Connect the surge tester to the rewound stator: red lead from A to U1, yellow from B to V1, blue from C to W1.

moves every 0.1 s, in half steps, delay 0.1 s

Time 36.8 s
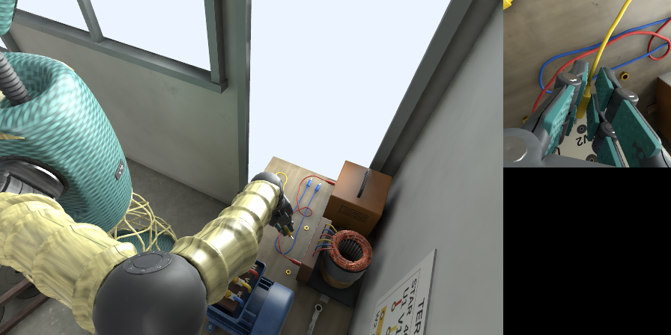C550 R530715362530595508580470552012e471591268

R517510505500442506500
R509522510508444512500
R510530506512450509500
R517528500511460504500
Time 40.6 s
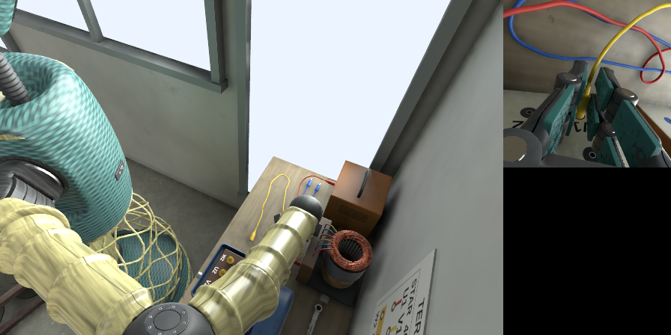C550 R543722360515595526546470584012e473608259

R499498502
R496484499
R493470501
R495456524496494499500
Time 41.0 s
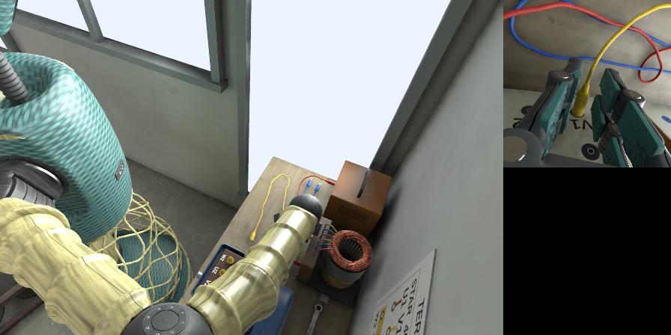C550 R543718360515595526546470584022e472607259

R501452550491486494500
R511468569481474484500
R514490572472462474500
R513502570469454470500
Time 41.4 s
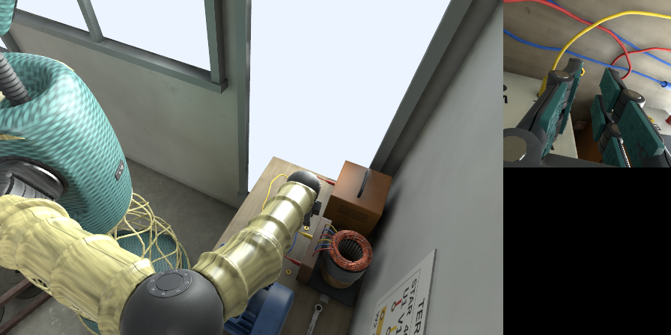C550 R544712371520596519531476592022e475601267

R514500566473450472516
R514500566477446478500
R514498568480442486540
R514498568482440491528
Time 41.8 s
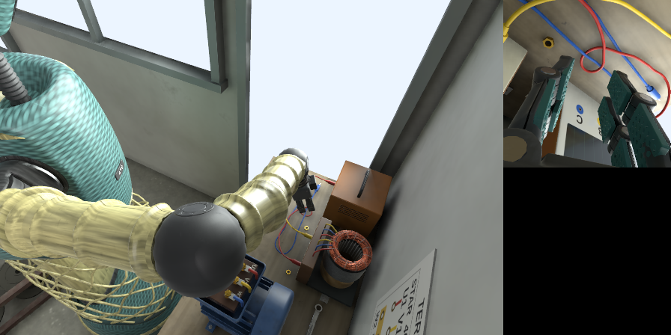C550 R548712387532594510484495599050e483594290

R516498567481440493540
R516498562475442497526
R519494561472444500532
R518494557464450505500
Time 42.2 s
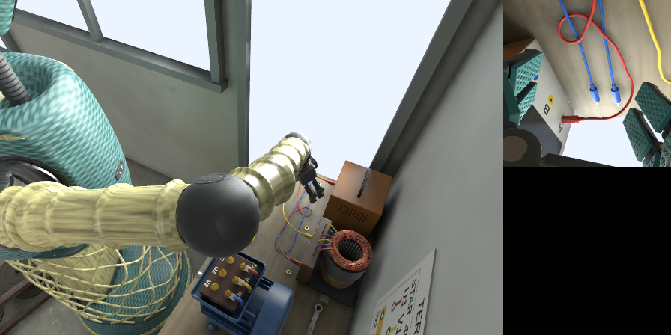C550 R551711399531595508448510585096e487595300

R520496551458456507509
R521498549458462507500
R520502540465468506500
R516506524478480502500
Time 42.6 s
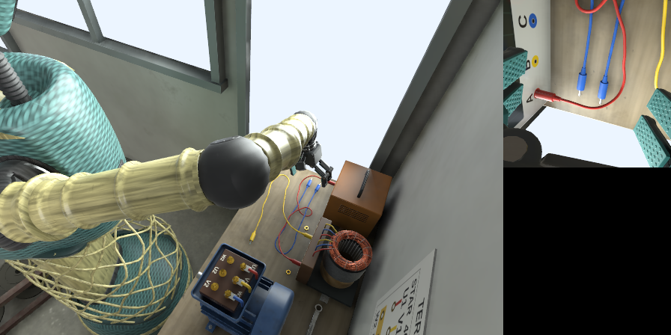C550 R556711411525596487422528556112e492598325

R513510512489490500500
R505508504
hold
hold
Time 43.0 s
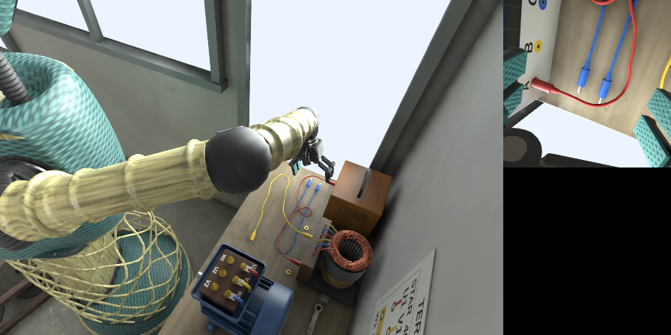C550 R558713413526595484419530551112e493599329

hold
R506508496504502501460
R512516492507504505460
R517526485513510510460
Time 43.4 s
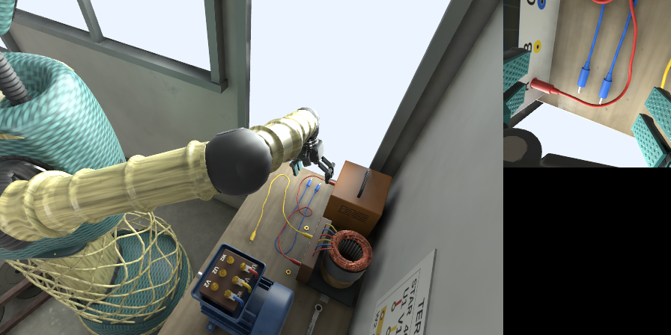C550 R558714412525596485419529552100e493600328

R519534484518514514460
R516544487518514514460
R511550494516512513469
R505540498510506508500
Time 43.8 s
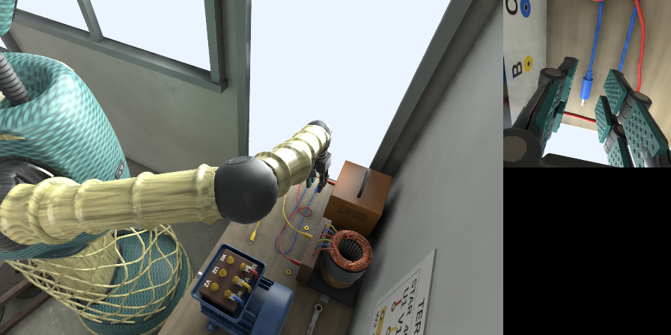C550 R562723409513599496423513563025e496613320

R503530497506502502500
R501522498
R498520499500500500500
R500514500
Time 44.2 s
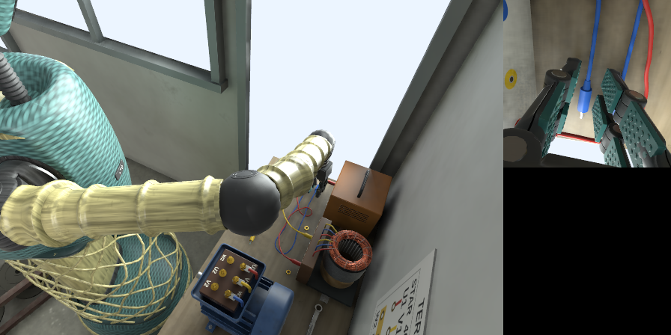C550 R562729409512599499424510564025e497617319

R500508500500500500490
R499504502
R499504502
hold
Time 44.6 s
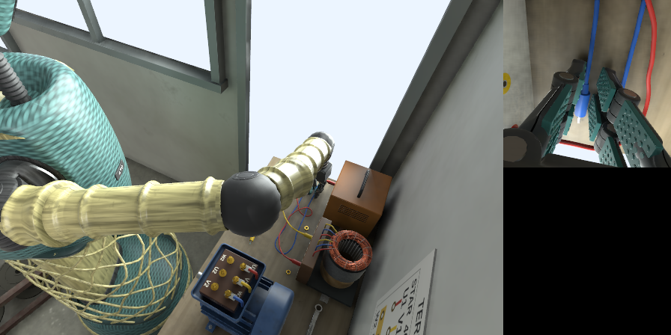C550 R562730409512599499424510564015e498618319

hold
R500502500500500500485
hold
hold
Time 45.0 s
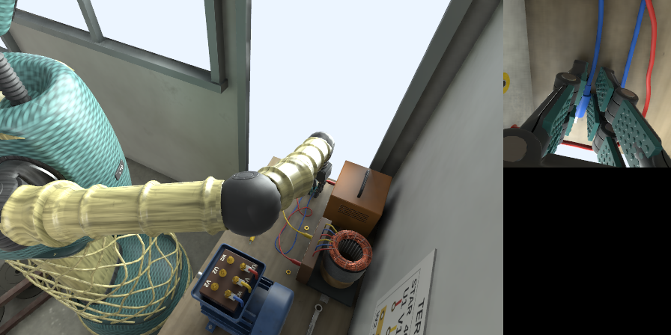C550 R562730409512599499424510564012e498618319

hold
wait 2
R491494490
R483484478501502498500
R478464468504514495500
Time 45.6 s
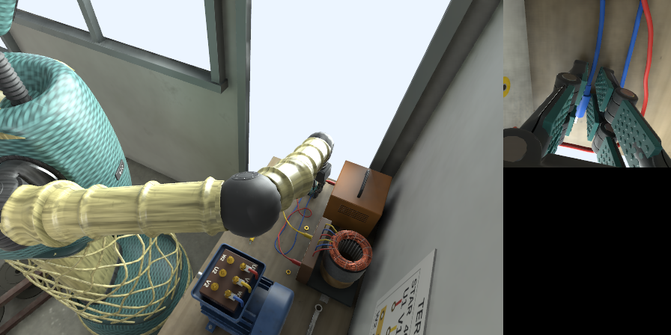C550 R561729406513599499424511564012e497616317

R475450464511526494500e477440450
R481452473519538484500e472436446
R490462483526546478500e472442452
R494470489528552483500
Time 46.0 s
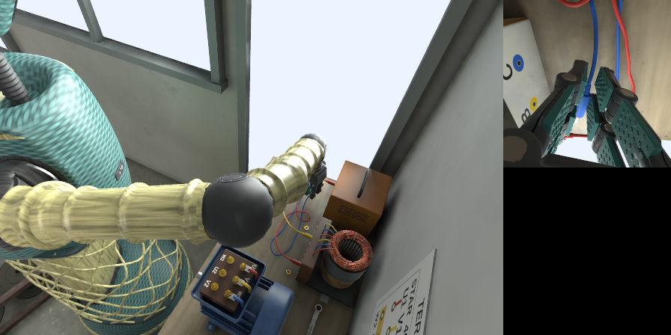C550 R557720401525597507445508583012e491603306

R496472488526554489500
R495478485523558496500
R491484484519560506500
R489494485519560512500
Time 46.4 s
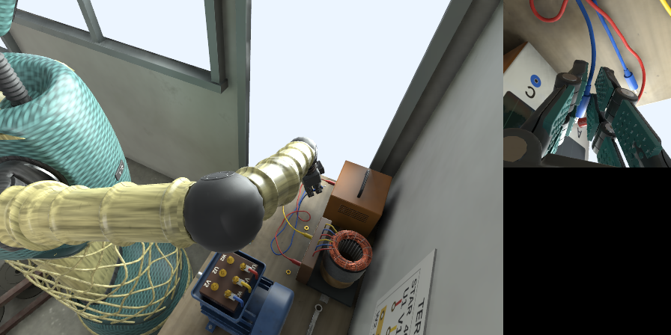C550 R556715398532594511485493599012e488597302

R485502490516558515500
R479510494512556524500
R477516497508552533500
R486522497507546531500
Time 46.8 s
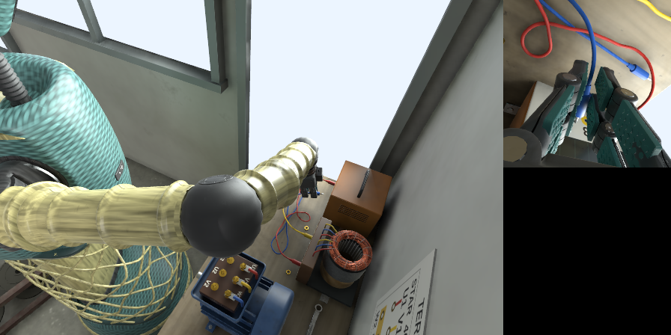C550 R551716396520598509529485595012e488599300

R497522492504540521500
R506516490502524512500
R513508490501508503500
R511504494
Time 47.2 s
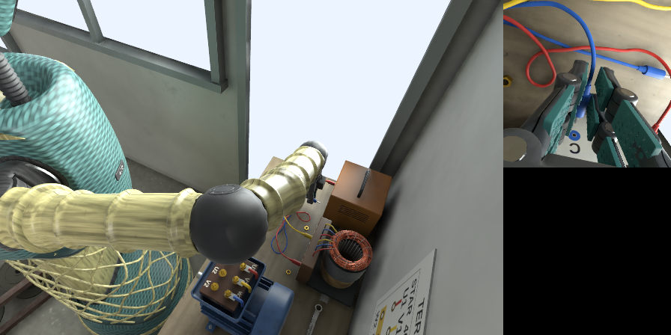C550 R552720394512599509547487587012e490603300

hold
hold
hold
R506498500
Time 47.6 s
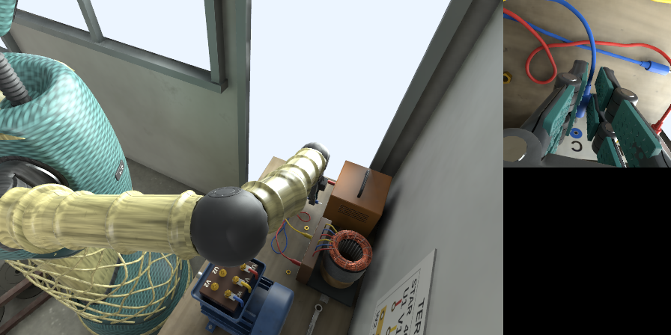C550 R553720394512599509547486587012e490604300

R513496501
R514496501
R513498499
R510500497
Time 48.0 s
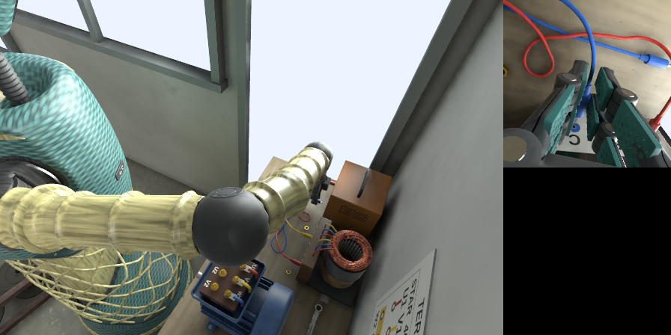C550 R556720393512599509547486587012e490605300

R508502497
R508502497
R506500496
R506500496
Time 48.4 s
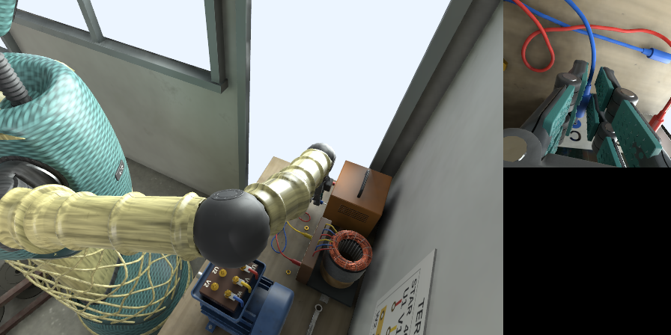C550 R557720393512599509547486587012e491606300

R506498496
R505498498
hold
hold
